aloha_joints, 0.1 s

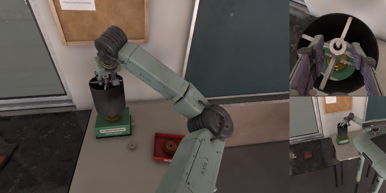R joints 57 91 -56 109 -104 89 -145, 803 -24 325, 65 13 -75, 21 -98 1, 46. Torso joints 609. Base. Camera 239 -26 614, 77 -24 -59, -30 -95 0
[1.000, 1.589, -0.978, 1.900, -1.816, 1.559, -2.525, 0.38, 0.609, 0.000, 0.000, 0.000]

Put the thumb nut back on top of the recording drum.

[1.004, 1.602, -0.963, 1.901, -1.799, 1.570, -2.523, 0.38, 0.609, 0.000, 0.000, 0.000]
